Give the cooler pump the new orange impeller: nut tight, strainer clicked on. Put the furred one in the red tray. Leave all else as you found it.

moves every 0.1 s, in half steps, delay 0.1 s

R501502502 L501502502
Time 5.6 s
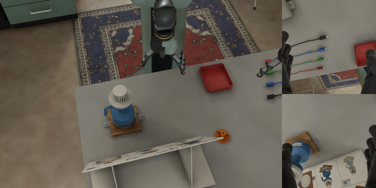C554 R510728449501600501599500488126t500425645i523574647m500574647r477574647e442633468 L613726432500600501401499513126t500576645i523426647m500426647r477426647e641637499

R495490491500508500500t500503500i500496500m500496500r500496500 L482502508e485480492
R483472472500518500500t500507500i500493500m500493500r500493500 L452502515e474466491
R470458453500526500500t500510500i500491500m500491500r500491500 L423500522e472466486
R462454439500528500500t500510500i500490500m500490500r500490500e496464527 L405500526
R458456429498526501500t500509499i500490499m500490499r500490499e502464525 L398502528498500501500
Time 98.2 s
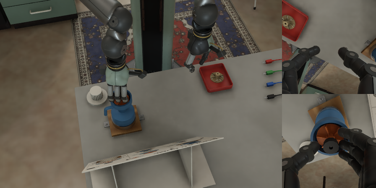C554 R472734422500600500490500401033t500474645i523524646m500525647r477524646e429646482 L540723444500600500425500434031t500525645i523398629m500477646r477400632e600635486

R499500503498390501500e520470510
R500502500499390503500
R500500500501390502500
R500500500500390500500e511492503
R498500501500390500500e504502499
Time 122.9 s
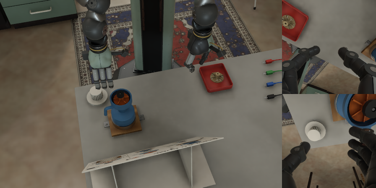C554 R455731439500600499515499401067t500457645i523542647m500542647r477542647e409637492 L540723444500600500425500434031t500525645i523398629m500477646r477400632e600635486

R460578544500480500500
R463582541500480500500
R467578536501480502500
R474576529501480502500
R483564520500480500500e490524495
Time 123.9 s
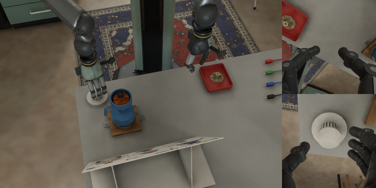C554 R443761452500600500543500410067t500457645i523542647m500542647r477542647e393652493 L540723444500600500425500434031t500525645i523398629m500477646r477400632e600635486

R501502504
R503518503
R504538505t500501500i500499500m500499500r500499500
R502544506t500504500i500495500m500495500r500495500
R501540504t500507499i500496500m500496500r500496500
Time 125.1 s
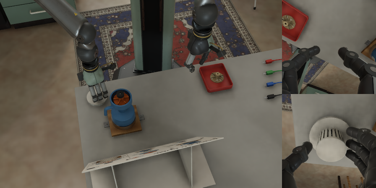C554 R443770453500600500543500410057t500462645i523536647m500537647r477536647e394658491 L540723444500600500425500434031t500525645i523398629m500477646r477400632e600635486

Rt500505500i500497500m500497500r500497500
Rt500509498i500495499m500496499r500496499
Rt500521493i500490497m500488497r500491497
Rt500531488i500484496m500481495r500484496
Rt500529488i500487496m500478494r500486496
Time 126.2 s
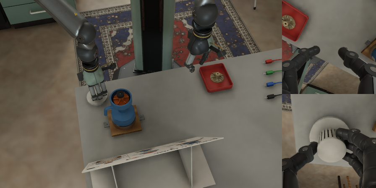C554 R443770453500600500543499410040t500474643i523520645m500532647r477525646e394658491 L540723444500600500425500434031t500525645i523398629m500477646r477400632e600635486

R508456498t500524491i500493498m500476494r500487496e506468506
R514432491e513454508
R519416486501498502500m500477494e518450509
R524410482t500523492e523450507
R528408476e529450505
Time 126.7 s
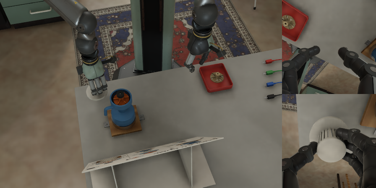C554 R445756451500600499544500410040t500474644i523520645m500532647r477525646e395649493 L540723444500600500425500434031t500525645i523398629m500477646r477400632e600635486

R533406471i500494498r500488497e535450505
R536408469500498500500e543454503
R538412467m500478494e550458499
R540416462t500523492e559462494
R550426453e574468487
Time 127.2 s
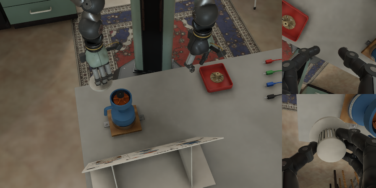C554 R453732442500600499545500411041t500473644i523520645m500532647r477525646e404637494 L540723444500600500425500434031t500525645i523398629m500477646r477400632e600635486

R558442446501498497500e586478481
R561468443
R560492443
R547510456
R530518469498498501500
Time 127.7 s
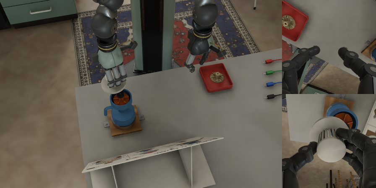C554 R467719427500600501546500411041t500473644i523520645m500532647r477524646e426633489 L540723444500600500425500434031t500525645i523398629m500477646r477400632e600635486

R515516487
R504506499498500501500
hold
hold
R503518501
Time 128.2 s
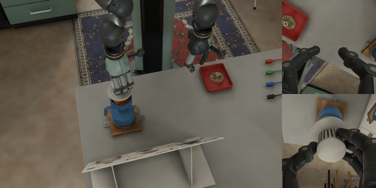C554 R471721422500600500546500411041t500473644i523520645m500532647r477524646e432636486 L540723444500600500425500434031t500525645i523398629m500477646r477400632e600635486

R504534501t500522493
R503540503
R501536502
R501528504
R501518504
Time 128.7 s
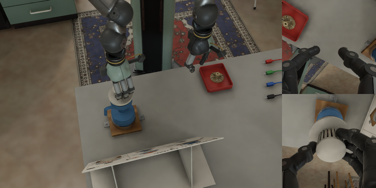C554 R472729422500600500546500411042t500472644i523520645m500532647r477524646e431640484 L540723444500600500425500434031t500525645i523398629m500477646r477400632e600635486

R501516504
R501516504
R501516504
R501522502
R501526502
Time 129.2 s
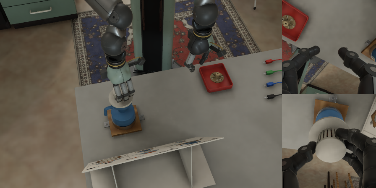C554 R472732422500600499546499411043t500472645i523520645m500532647r477524646e430642483 L540723444500600500425500434031t500525645i523398629m500477646r477400632e600635486

R501530502t500526490m500482496r500489497
R501530504
hold
Rt500528489i500492498m500480496r500488497
Rt500529489m500479496r500487497
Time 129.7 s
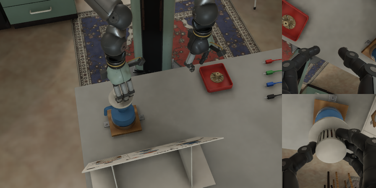C554 R471732422500600499546499411043t500472644i523520644m500532646r477524645e430642483 L540723444500600500425500434031t500525645i523398629m500477646r477400632e600635486

R501526502t500530488i500491498r500486497
R501522504m500478496
R501516504
R501510504
R501504504
R501500504e513492502
R503494503
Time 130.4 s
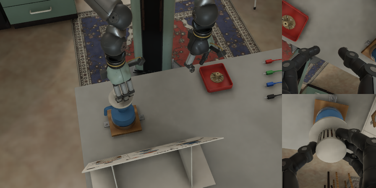C554 R471732422500600499546499411043t500472644i523520645m500533647r477525646e430642483 L540723444500600500425500434031t500525645i523398629m500477646r477400632e600635486

Rt500529488m500479495r500487496
hold
Rt500528489i500492497
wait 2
R501500504
R501504504t500521493i500495498m500485497r500491498
Rt500507498i500498499m500495499r500497499
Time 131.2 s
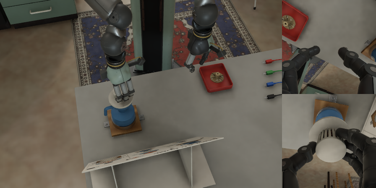C554 R471732422500600499546499411043t500472644i523520645m500532647r477525646e430641484 L540723444500600500425500434031t500525645i523398629m500477646r477400632e600635486

Rt500499500i500501500m500501500r500501500
hold
Ri500501500
Rt500499500i500501500m500501500r500501500
Rt500498500i500503500m500503500r500503500
Rt500493500i500511501m500507500r500509500
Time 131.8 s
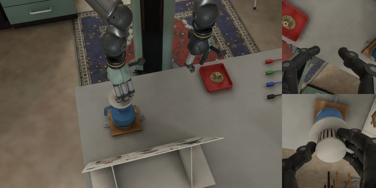C554 R472732422500600500546500411047t500469644i523522645m500535647r477526646e430641484 L540723444500600500425500434031t500525645i523398629m500477646r477400632e600635486

Rt500489500i500518501m500509500r500514500
Ri500516501m500508500r500513501
Rm500504499r500507500
Rm500500499r500502500
R501498502t500498501i500502500m500499500
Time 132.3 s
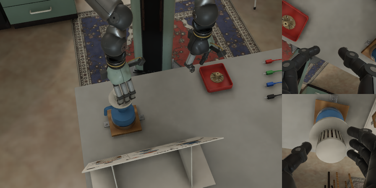C554 R472732422500600500546500411067t500459644i523539646m500544647r477541647e431641484 L540723444500600500425500434031t500525645i523398629m500477646r477400632e600635486

R501484502t500495500i500505500m500503500r500504500
R501466504t500492500i500508500m500507500r500508500
R502456506t500489500i500510500m500510500r500510500
R498454507t500490500i500509500r500509500
R487448519m500504500
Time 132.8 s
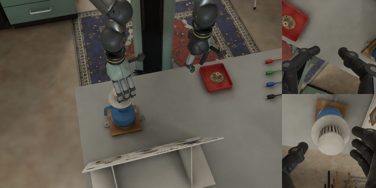C554 R471726422500600500546500411079t500452645i523547647m500549647r477547646e431638485 L540723444500600500425500434031t500525645i523398629m500477646r477400632e600635486

R472442532e478458530
R458444545e463446543
R449454552e456450546
R456466546
R465480536
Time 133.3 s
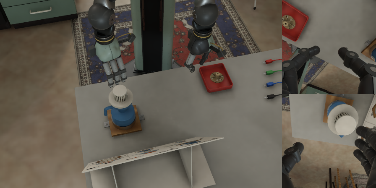C554 R463711431500600499546499411090t500446645i523553647m500553647r477553646e422626495 L540723444500600500425500434031t500525645i523398629m500477646r477400632e600635486

R483492520
hold
hold
hold
hold
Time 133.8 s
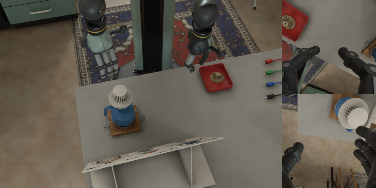C554 R458708435500600500546500411090t500445645i523553647m500553647r477553646e417624498 L540723444500600500425500434031t500525645i523398629m500477646r477400632e600635486

hold
hold
hold
hold
hold
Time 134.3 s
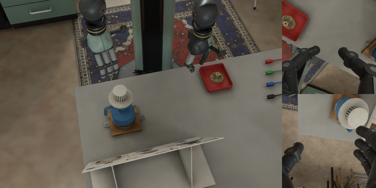C554 R458708435500600500546500411090t500445645i523553647m500553647r477553646e417624498 L540723444500600500425500434031t500525645i523398629m500477646r477400632e600635486

hold
hold
hold
hold
hold
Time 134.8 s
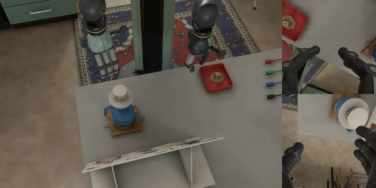C554 R458708435500600500546500411090t500445645i523553647m500553647r477553646e417624498 L540723444500600500425500434031t500525645i523398629m500477646r477400632e600635486

done
